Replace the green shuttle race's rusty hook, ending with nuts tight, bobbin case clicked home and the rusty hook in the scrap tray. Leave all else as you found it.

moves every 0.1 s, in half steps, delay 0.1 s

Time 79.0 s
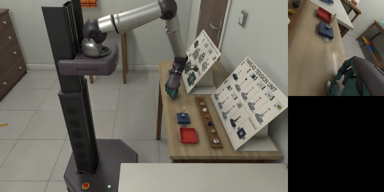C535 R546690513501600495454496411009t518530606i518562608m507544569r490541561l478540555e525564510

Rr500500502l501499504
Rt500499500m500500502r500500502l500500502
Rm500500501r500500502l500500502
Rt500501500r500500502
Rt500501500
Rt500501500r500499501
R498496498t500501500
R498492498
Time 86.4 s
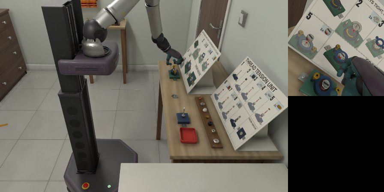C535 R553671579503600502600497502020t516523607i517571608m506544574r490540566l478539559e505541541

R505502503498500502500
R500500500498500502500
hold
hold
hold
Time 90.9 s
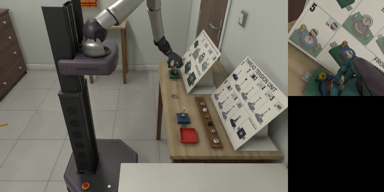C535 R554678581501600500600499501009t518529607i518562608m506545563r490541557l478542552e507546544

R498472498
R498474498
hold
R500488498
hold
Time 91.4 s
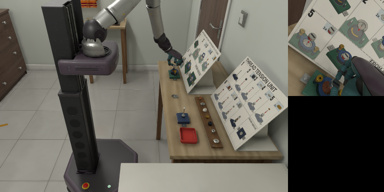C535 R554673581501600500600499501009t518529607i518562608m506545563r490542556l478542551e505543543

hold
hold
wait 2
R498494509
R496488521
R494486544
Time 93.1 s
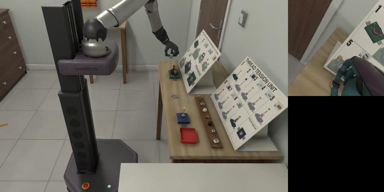C535 R552675620499600501600501501009t517529607i518562608m506545563r490543556l478542551e504558559

R497562527
R498548513
R498534502
R498522500
R498516498t500507497i502492496
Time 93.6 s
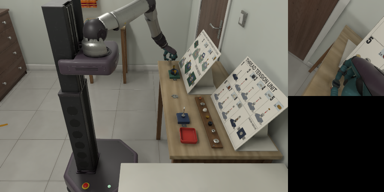C535 R551687627499600501600501501009t517529607i518562608m506545563r490543556l478542551e504572565

R498510498t500502499i501497499
Rt500499500i500501500
Rt500496500i499503500
R498500498t500494500i499506500
Rt499492501i498509499m500499505r500498503l501498503
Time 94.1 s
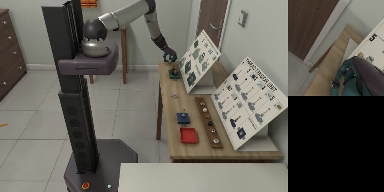C535 R551689627499600501600501501012t517527607i518564608m506545563r490543556l478542551e504573565

Rt500496499i499506499m500499506r501497504l500499503
Rt500499499m500500507r500499505l500499504
Rm500500506r500499503
Rm500500505l501498504
Rr500500502
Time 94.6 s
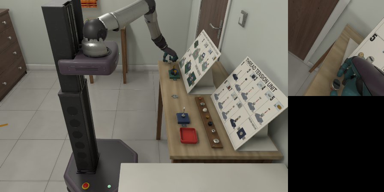C535 R551689627499600501600501501020t517522606i517571607m506544571r490541561l478541556e504573565

Rm500500502r500500502l501499503
Rr500500502
Rr500500502
Rr500500502l500500501
Rr500500502
hold
R498496498
hold
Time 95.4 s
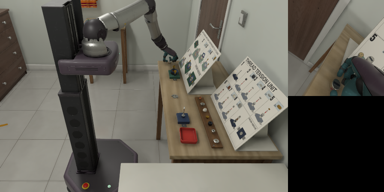C535 R551689627499600501600501501020t517523606i517571607m506544574r490540566l478539560e504573565

hold
R498488498
R497476496t500501500
R499460494t500503499i500497499l501500499
R500448490t500503500i500498500l501500500
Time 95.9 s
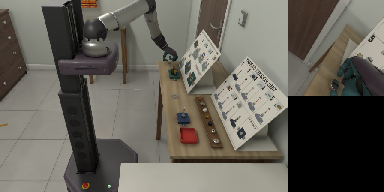C535 R551686627499600501600501501019t517523606i517571607m506544574r490540566l478539560e504570565

R502436477t500503499i501497499r500500499l500500499e496444480
R502432457t500500501i500501501r500500501l500500501
R504438426t500502499i500497499m500500499r500500499l500500499
R506450399t500498501i500501501m500500501r500500501l500500501
R506468381t500502499i500496499m500500499r500500499l500500499
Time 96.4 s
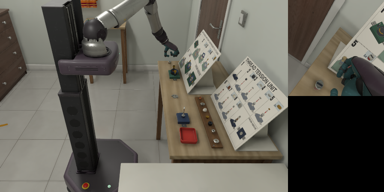C535 R552674617499600501600501501015t517526606i517568607m506544573r490540565l479539559e504556558

R507484375498500498500t500499501i500501501m500500501r500500501l500500501
R506496379
R504506391
R504512412
R502518433
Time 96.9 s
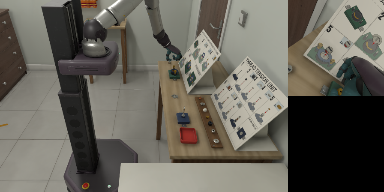C535 R553673595500600500600500501016t517526607i517569608m506544574r490540566l478539560e505547549

R500522457
R500524478
R498524490
R497522496
hold
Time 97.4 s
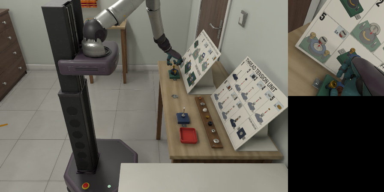C535 R554678590500600500600500501016t517525607i517569608m506544574r490540566l478539560e506549548

hold
hold
hold
R489504498
R480508502
R477508508
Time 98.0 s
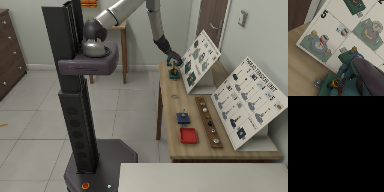C535 R553680590500600500600500501016t517525607i517569608m506544574r490540566l478539560e506550549

R479502516
R477498519
R472496515
R469494506i500498499
R470494493
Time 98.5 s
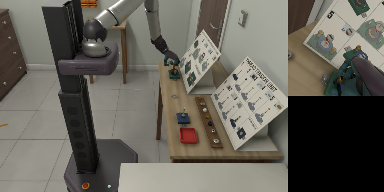C535 R548680593500600500600500501016t517525607i517570608m506544574r490540566l478539560e505550551

R476494482
R483496473i500498500
R491498465
R503502459i499499500
R513506463
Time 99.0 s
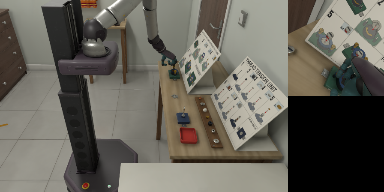C535 R545679589500600500600500502014t517525607i518566606m506544574r490540566l478539560e504547550

R523508471
R526508487i499503502
R527506503e505512505
R523500516i499502501
R515498526
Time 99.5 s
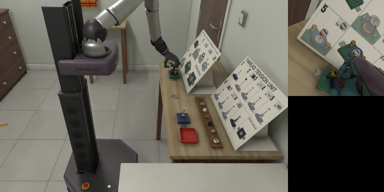C535 R550680587500600500600500501016t517525607i517568608m506544574r490540566l478539560e506549549

R506498529
R493498530
R482496526
R473496517
R470494504i500498499
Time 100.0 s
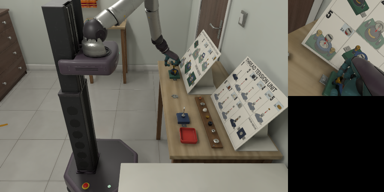C535 R549680593500600500600500501017t517525607i517571609m506544574r490540566l478539560e505550552

R470494493i500497499
R474492482
R481494473
R491498463
R503502461
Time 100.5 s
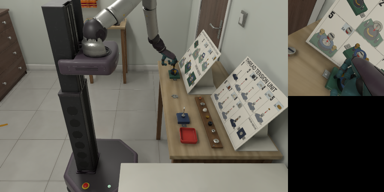C535 R545679591500600500600500502015t517525607i517567607m506544574r490540566l478539560e503547551

R514506465
R523508473
R528508485
R529508501i499503502
R523504516
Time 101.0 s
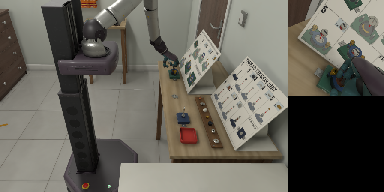C535 R549680586500600500600500501015t517525607i517567607m506544574r490540566l478539560e505548549

R517500525i499502501
R504498530i499501500
R493498530
R482496526
R475494517i500498499
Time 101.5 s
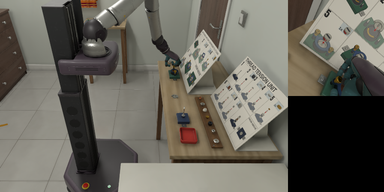C535 R551680591500600500600500501017t517525607i517571609m506544574r490540566l478539560e505550551

R470492504i500497499
R470492493
R474494482
R481496473i500498499
R491498463
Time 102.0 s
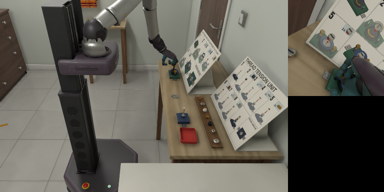C535 R545679593500600500600500502016t517525607i517569608m506544574r490540566l478539560e503548552

R503502461
R514506465
R523508473
R528508487i499502502
R529506501i499503503
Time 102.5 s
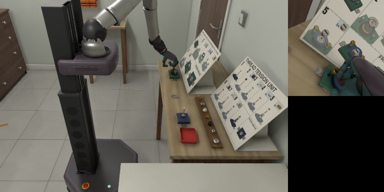C535 R547679586500600500600500501015t517525607i517566607m506544574r490540566l478539560e504547549

R523502516i499503502
R515498526
R504498530
R493498530
R482496524
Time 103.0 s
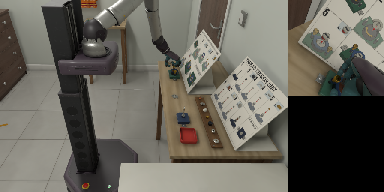C535 R551680591500600500600500501017t517525607i517571609m506544574r490540566l478539560e505550551

R474496515i500498499
R472494503i500497499
R470494493i500497498
R474494482
R481494473i500498499
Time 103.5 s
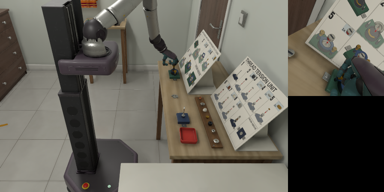C535 R546679593500600500600500502016t517525607i517569607m506544574r490540566l478539560e503548552

R491496465
R503502461
R514506465
R523506473
R528508487i499502502
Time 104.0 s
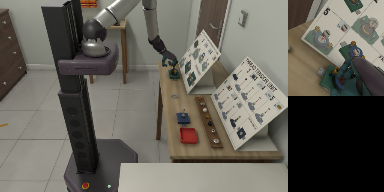C535 R546679587500600500600500502015t517525607i518566606m506544574r490540566l478539560e504547550

R529506501i499503502
R523502516
R517498523i499502501
R518496521
R519494513
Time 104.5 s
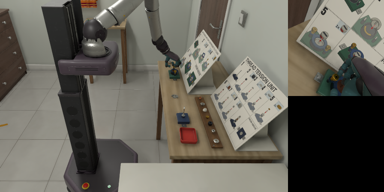C535 R551680589500600500600500501017t517525607i517570609m506544574r490540566l478539560e505549550

R516494501i500499499
R509496496
hold
hold
hold
R489500498
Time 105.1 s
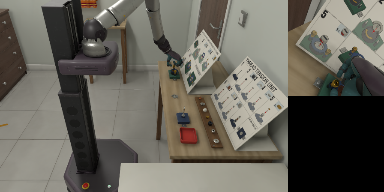C535 R554679590500600500600500501016t517525607i517569608m506544574r490540566l478539560e506549550

R480502502
R475502509
R477502517
R477500519
R474498515i500498500
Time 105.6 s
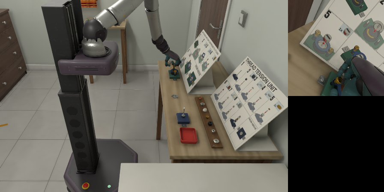C535 R550680592500600500600500501017t517525607i517570608m506544574r490540566l478539560e504550552

R471494506
R468492494i501497499
R474492482
R481494473e490488500
R492498467
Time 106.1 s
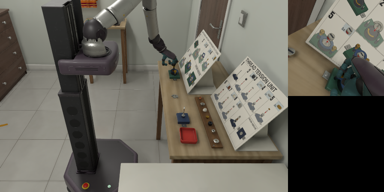C535 R545679592500600500600500502016t517525607i518568607m506544574r490540566l478539560e502547552

R503502461i499500500
R513506463
R523506471i498502502
R528508487i498503502
R529506503i498503502
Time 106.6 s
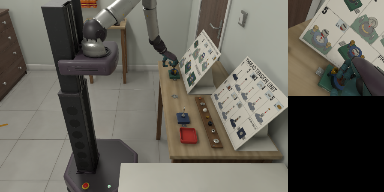C535 R548679586500600500600500501015t517525607i517567608m506544574r490540566l478539560e503547550

R523502516i499502501
R515498526i499502501
R504498530i499501500
R493498530
R482496526
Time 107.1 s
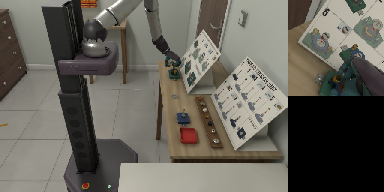C535 R551680591500600500600500501017t517525607i516571609m506544574r490540566l478539560e504549552

R475496517i500497499
R471494506
R470492493i500497499
R476492482i500498499
R481494473
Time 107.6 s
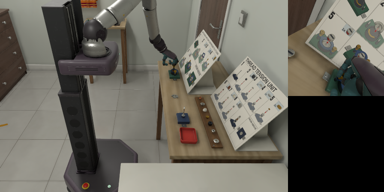C535 R546679593500600500600500502016t517525607i517569608m506544574r490540566l478539560e502548553

R491498465
R503502461i499499500
R514506465
R523508471i499502501
R528508485
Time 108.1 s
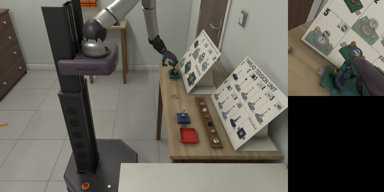C535 R546678587500600500600500502014t517525607i518565606m506544574r490540566l478539560e503546551

R529508501i498504502
R523504516
R515500526i499502501
R504498530
R493496530
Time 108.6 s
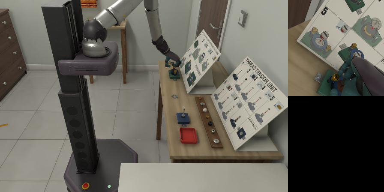C535 R551680590500600500600500501017t517525607i517571609m506544574r490540566l478539560e504549552

R482496524i499498500
R474496515i500498499
R470494504i500497499
R470492493
R474492482i500497499
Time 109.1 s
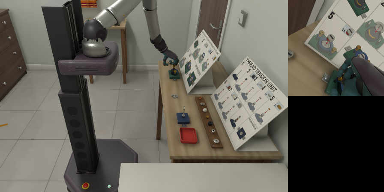C535 R547679593500600500600500502017t517525607i517570608m506544574r490540566l478539560e502548553

R481494473
R491498465
R503502461
R514506465
R523508473i499502502
